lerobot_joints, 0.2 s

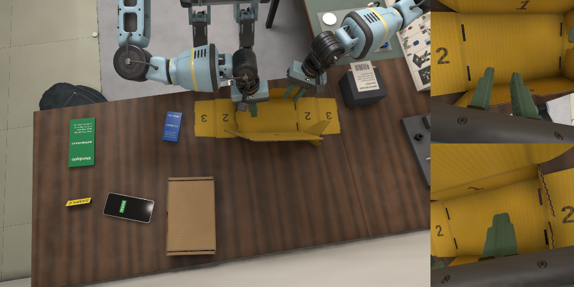R joints 89 13 -83 103 48 -83 92, 465 54 97, 32 22 -92, -3 -97 -24, 0. L joints 91 59 -85 130 63 -66 55, 419 183 107, 25 -28 -93, -33 -92 19, 23. Torso joints 430. Base. Camera 810 -111 1008, -26 3 -96, 8 100 1
{"right_j1.pos": 89.0, "right_j2.pos": 12.9, "right_j3.pos": -83.1, "right_j4.pos": 103.3, "right_j5.pos": 48.0, "right_j6.pos": -82.5, "right_j7.pos": 91.7, "right_grip.pos": 0, "left_j1.pos": 91.3, "left_j2.pos": 58.8, "left_j3.pos": -85.1, "left_j4.pos": 129.6, "left_j5.pos": 62.6, "left_j6.pos": -66.1, "left_j7.pos": 55.1, "left_grip.pos": 21, "t1.pos": 430.2, "forward.pos": 0.0, "left.pos": 0.0, "turn_left.pos": 0.0}

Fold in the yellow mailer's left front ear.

{"right_j1.pos": 87.4, "right_j2.pos": 11.8, "right_j3.pos": -83.7, "right_j4.pos": 100.3, "right_j5.pos": 46.5, "right_j6.pos": -80.4, "right_j7.pos": 91.1, "right_grip.pos": 0, "left_j1.pos": 91.5, "left_j2.pos": 62.8, "left_j3.pos": -86.4, "left_j4.pos": 132.5, "left_j5.pos": 66.0, "left_j6.pos": -64.5, "left_j7.pos": 39.8, "left_grip.pos": 30, "t1.pos": 430.2, "forward.pos": 0.0, "left.pos": 0.0, "turn_left.pos": 0.0}
